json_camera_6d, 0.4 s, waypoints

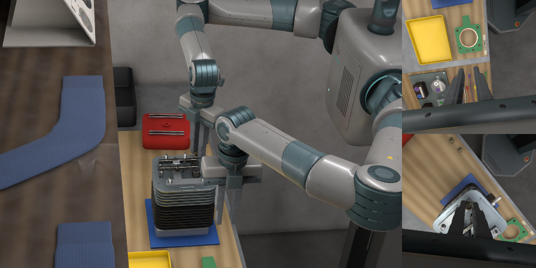R -8 48 1926, -7 81 58, 74 43 -52, 16. L 57 193 1553, -7 81 58, 99 -3 16, 22. Base. Camera 1394, 6 -81 -58
{"right": {"position": [-0.008, 0.048, 1.926], "rotation": [0.669, -0.398, 0.627, 0.740, 0.432, -0.516], "gripper": 0.016}, "left": {"position": [0.057, 0.193, 1.553], "rotation": [-0.149, -0.581, 0.800, 0.987, -0.033, 0.160], "gripper": 0.022}, "base": [0.000, 0.000, 0.000]}

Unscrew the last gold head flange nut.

{"right": {"position": [-0.008, 0.048, 1.925], "rotation": [0.064, -0.579, 0.813, 0.996, 0.089, -0.014], "gripper": 0.000}, "left": {"position": [0.057, 0.193, 1.553], "rotation": [-0.149, -0.581, 0.800, 0.987, -0.033, 0.160], "gripper": 0.022}, "base": [0.000, 0.000, 0.000]}
